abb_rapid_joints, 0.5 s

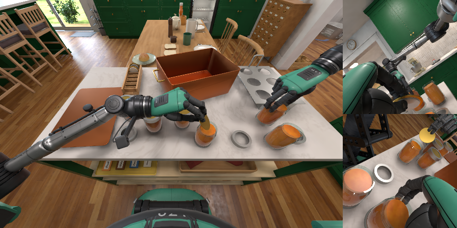R joints 97 78 -85 87 126 -97 -94, 428 -388 107, -1 0 -100, -27 96 0, 54, tips 15 12 124, 24 81 125, 6 82 125, -10 42 56, -22 41 51. L joints 42 47 -51 128 122 -29 -63, 341 -79 151, 0 -81 -59, 0 59 -81, 0, tips 13 -41 124, 23 -53 126, 7 -55 125, -10 -43 56, -22 -42 51. Torso joints 215. Base. Head 0 43. Camera 151 0 416, 61 0 -79, 0 -100 0
T_ROB_R: MoveAbsJ [96.7,78.4,-85.1,86.7,126.1,-96.8,-94.3], vmax, fine, tool0;
T_ROB_R: g_MoveTo 54.2;
T_ROB_R: Set_thumb [15.3,12.1,124.5];
T_ROB_R: Set_index [23.8,81.1,125.5];
T_ROB_R: Set_middle [6.1,81.6,125.4];
T_ROB_R: Set_ring [-9.8,42.4,56.1];
T_ROB_R: Set_little [-21.8,41.5,50.7];
T_ROB_L: MoveAbsJ [42.2,46.7,-51.5,127.5,122.4,-29.1,-62.8], vmax, fine, tool0;
T_ROB_L: g_MoveTo 0.0;
T_ROB_L: Set_thumb [13.4,-40.9,123.6];
T_ROB_L: Set_index [22.5,-52.7,125.5];
T_ROB_L: Set_middle [7.3,-54.6,125.2];
T_ROB_L: Set_ring [-10.4,-43.2,56.0];
T_ROB_L: Set_little [-22.1,-42.2,50.9];
Set_torso [214.7];
Set_base [0.0,0.0,0.0];
Set_head [0.1,43.1];

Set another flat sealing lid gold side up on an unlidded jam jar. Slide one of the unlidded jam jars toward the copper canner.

T_ROB_R: MoveAbsJ [96.8,78.4,-85.0,86.8,126.1,-96.9,-94.1], vmax, fine, tool0;
T_ROB_R: g_MoveTo 39.6;
T_ROB_R: Set_thumb [17.3,45.2,117.5];
T_ROB_R: Set_index [22.8,64.7,123.1];
T_ROB_R: Set_middle [5.8,65.2,121.9];
T_ROB_R: Set_ring [-9.9,41.7,56.5];
T_ROB_R: Set_little [-21.4,41.5,50.6];
T_ROB_L: MoveAbsJ [39.5,41.8,-52.7,124.6,121.2,-28.4,-66.6], vmax, fine, tool0;
T_ROB_L: Set_thumb [20.8,-58.2,116.8];
T_ROB_L: Set_index [21.6,-43.5,121.7];
T_ROB_L: Set_middle [5.3,-41.1,117.7];
T_ROB_L: Set_ring [-10.5,-43.5,55.9];
T_ROB_L: Set_little [-21.6,-41.7,51.2];
Set_base [0.0,-0.1,0.0];
